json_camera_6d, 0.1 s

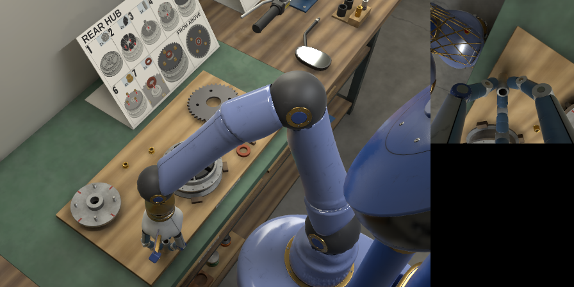R -114 228 1198, 0 60 80, -81 -47 35, 17, tips 0 -15 147, 15 8 148, -15 9 147. Camera 1157, 0 -60 -80
{"arm": {"position": [-0.114, 0.228, 1.198], "rotation": [-0.588, 0.648, -0.484, -0.809, -0.471, 0.351], "gripper": 0.017, "thumb": [0.000, -0.015, 0.147], "index": [0.015, 0.008, 0.148], "middle": [-0.015, 0.009, 0.147]}}

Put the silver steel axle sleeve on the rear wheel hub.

{"arm": {"position": [-0.114, 0.228, 1.198], "rotation": [-0.588, 0.649, -0.484, -0.809, -0.471, 0.351], "gripper": 0.001, "thumb": [0.000, -0.011, 0.145], "index": [0.008, 0.005, 0.144], "middle": [-0.009, 0.005, 0.143]}}
